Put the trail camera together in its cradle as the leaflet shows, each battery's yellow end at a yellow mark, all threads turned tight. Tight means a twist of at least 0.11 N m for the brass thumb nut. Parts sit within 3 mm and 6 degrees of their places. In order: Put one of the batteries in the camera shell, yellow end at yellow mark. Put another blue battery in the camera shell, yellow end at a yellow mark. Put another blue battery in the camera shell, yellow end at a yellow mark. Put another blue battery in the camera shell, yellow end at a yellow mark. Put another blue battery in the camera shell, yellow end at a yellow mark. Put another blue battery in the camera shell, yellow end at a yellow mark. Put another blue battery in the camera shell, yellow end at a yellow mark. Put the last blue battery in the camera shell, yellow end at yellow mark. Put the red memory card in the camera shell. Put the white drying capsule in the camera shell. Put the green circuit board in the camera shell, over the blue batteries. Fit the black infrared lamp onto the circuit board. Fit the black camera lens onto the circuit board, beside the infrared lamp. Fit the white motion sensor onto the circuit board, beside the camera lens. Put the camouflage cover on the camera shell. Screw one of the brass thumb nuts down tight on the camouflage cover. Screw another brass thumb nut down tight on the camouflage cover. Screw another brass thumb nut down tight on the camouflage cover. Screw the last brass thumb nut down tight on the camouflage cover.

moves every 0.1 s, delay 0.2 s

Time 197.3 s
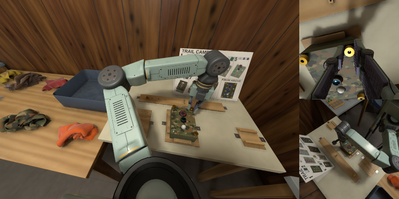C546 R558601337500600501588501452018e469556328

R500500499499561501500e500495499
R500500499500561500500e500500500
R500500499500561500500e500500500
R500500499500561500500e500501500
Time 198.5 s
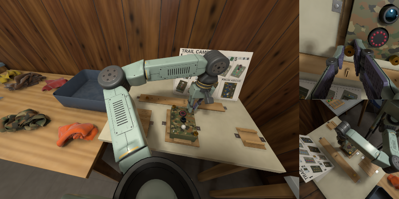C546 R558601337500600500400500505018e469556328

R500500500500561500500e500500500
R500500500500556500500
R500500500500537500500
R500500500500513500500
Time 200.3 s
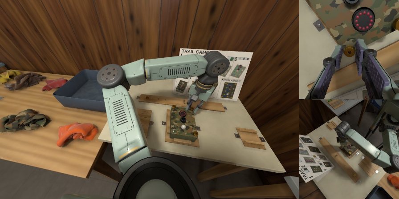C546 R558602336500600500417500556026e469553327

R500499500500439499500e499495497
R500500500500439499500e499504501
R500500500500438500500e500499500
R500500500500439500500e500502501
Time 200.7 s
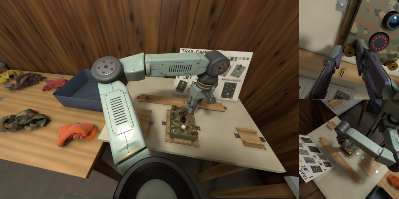C546 R558601336500600500405500470026e468546325

R500500500500438500500e500497499
R500501500500438500500e500502501
R500500500500438500500e500498499
R500500500500439500500e500501500
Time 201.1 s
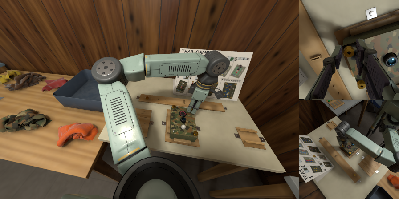C546 R558602336500600500464500407026e468546325

R499500500501440500500e500499499
R500500500501439500500e500503501
R500500500500440500500e500499500
R500500500500439499500e500500500
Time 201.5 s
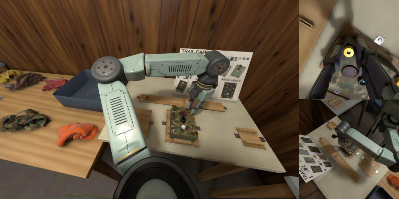C546 R558602336500600500551500414026e468546325

R500500500500439500500e500497499
R500500500500438500500e500502501
R500500500500439500500e500498499
R500500500500439500500e500500500
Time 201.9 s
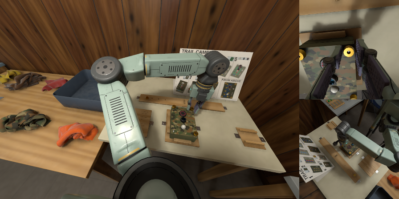C546 R558602336500600500599500486026e468546325

R500500500500439500500e500497499
R500500500500443500483e500502501
R500500500500465500500
R500500500500493500500e500505502
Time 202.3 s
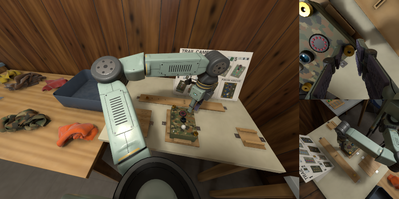C546 R558602336500600500573500569026e468546324

R500500500500523500500
R500500500500546500500
R500500500500557500500
R501500500500558500500e501522508
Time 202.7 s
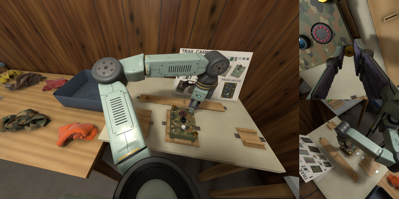C546 R557602336499600500560500580018e468548325

R501500500500560500500e502516506
R500500500500559500500e499504501
R500500500500559500500
R500500500500558500500e500498499
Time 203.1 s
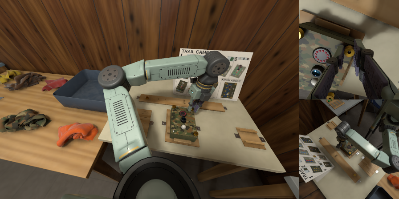C546 R558602336500600500600500508018e469556328

R500500500500558500500
R500500500500559500500e499495498
R500500500500559500500
R500500500500559500500e500497499
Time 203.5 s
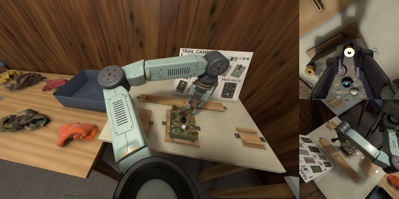C546 R558602337500600501571500429017e469556328

R500500500500559501500e501498500
R500500500500559501500e501501501
R500500500500558501500e500499500
R500500499500559500500
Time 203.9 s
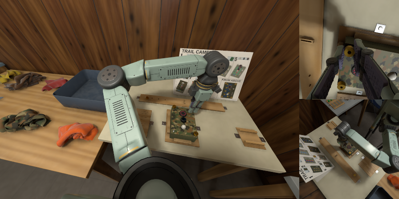C546 R558602337500600501492501400017e469555328

R499500499499558500500e500498499
R500500499499558501500
R500500499500548501500e501505502
R500500499500538500500e500500500
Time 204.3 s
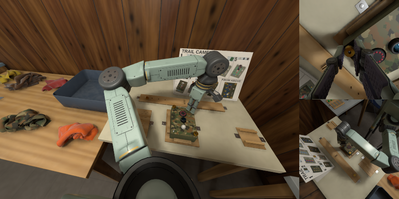C546 R558602337500600500419500441017e469556328

R500499500500528500500e498491497
R500499500500520500500
R500500500500515500500
R500500500500512500500
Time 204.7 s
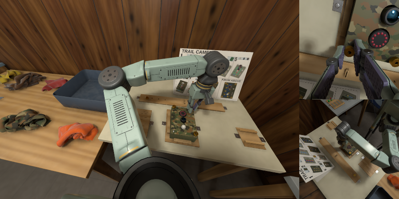C546 R558602337500600500400500495017e469556328

R500500500500509500500
R500500500500506500500
R500500500500504500500
R500500500500504500500
